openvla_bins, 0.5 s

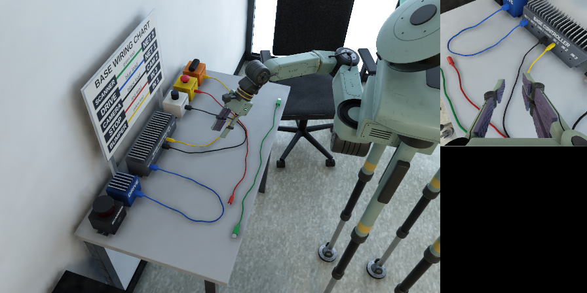R 4 -61 1387, -51 78 36, -56 -62 55, 34. Base. Camera 1093, 0 -67 -74

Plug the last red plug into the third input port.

149 191 72 153 105 66 72 128 128 128
